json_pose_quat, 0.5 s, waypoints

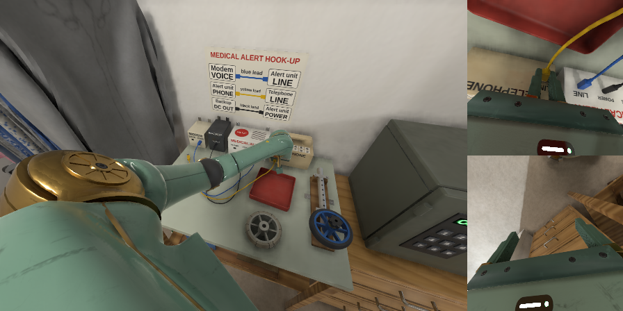R 374 -319 775, 0 0 -100, 0 100 0, 110. L 648 338 858, 44 26 -86, -49 87 1, 14. Base. Head 47 43. Camera 112 60 1411, 50 53 -68, 73 -69 0
{"right": {"position": [0.374, -0.319, 0.775], "rotation": [0.000, 0.000, -1.000, 0.000], "gripper": 0.110}, "left": {"position": [0.648, 0.338, 0.858], "rotation": [0.254, -0.245, 0.933, 0.071], "gripper": 0.014}, "base": [0.000, 0.000, 0.000], "head": [0.812, 0.750]}

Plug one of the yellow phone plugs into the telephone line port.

{"left": {"position": [0.660, 0.346, 0.858], "rotation": [0.254, -0.245, 0.933, 0.069], "gripper": 0.000}}
